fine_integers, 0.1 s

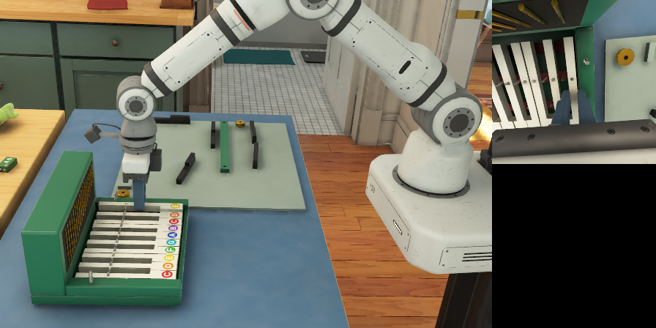R 689 13 935, 0 0 -100, -10 -100 0, 11. Camera 647 1046 1571, -15 -87 -47, -99 14 5
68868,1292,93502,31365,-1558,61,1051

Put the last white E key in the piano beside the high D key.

68780,1307,93472,31359,-1558,198,2551
